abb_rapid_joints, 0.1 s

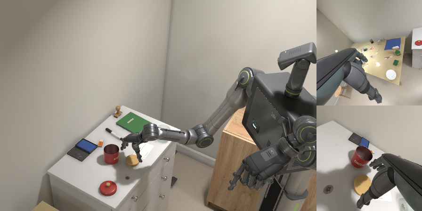R joints 22 8 94 -23 -96 55, 651 -359 74, -1 1 -100, 55 -84 -1, 114, tips 18 -13 147, 25 124 148, 5 125 149, -15 125 145, -33 123 122. L joints 23 135 124 119 -55 37, 442 407 653, 0 0 -100, -100 0 0, 83, tips 18 13 147, 18 -124 147, 7 -52 88, -12 -47 79, -25 -47 71. Torso joints 899. Camera 980 1056 1521, -25 -76 -60, -96 26 7
T_ROB_R: MoveAbsJ [21.9,7.7,93.9,-23.3,-96.0,55.4], vmax, fine, tool0;
T_ROB_R: g_MoveTo 114.2;
T_ROB_R: Set_thumb [17.8,-12.7,147.0];
T_ROB_R: Set_index [25.1,124.1,148.4];
T_ROB_R: Set_middle [4.7,124.7,149.1];
T_ROB_R: Set_ring [-14.9,125.1,144.7];
T_ROB_R: Set_little [-33.4,123.0,122.4];
T_ROB_L: MoveAbsJ [23.0,135.4,124.0,118.9,-54.7,37.4], vmax, fine, tool0;
T_ROB_L: g_MoveTo 83.0;
T_ROB_L: Set_thumb [18.0,12.9,146.9];
T_ROB_L: Set_index [18.0,-123.8,147.4];
T_ROB_L: Set_middle [7.1,-51.9,88.4];
T_ROB_L: Set_ring [-12.0,-47.5,78.8];
T_ROB_L: Set_little [-25.4,-46.5,71.3];
Set_torso [899.1];

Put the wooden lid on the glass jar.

T_ROB_R: MoveAbsJ [21.4,7.5,93.2,-23.5,-94.7,55.9], vmax, fine, tool0;
T_ROB_L: g_MoveTo 83.2;
T_ROB_L: Set_thumb [17.9,12.6,147.0];
T_ROB_L: Set_index [18.7,-124.1,147.4];
T_ROB_L: Set_middle [7.1,-51.5,89.1];
T_ROB_L: Set_ring [-12.0,-47.5,79.2];
T_ROB_L: Set_little [-25.0,-46.5,71.4];
